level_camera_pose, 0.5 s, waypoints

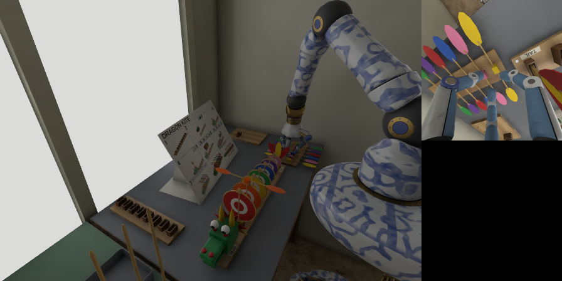R 347 529 881, 4 100 6, -100 4 9, 34, tips 0 -25 147, 22 13 146, -22 13 147. Base. Camera 592, -2 46 89, 100 4 0
R587632470504600506400504509034t500500500i500500500m500500500 B500500500

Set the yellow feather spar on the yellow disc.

R587640470503600507400503507034t500501500
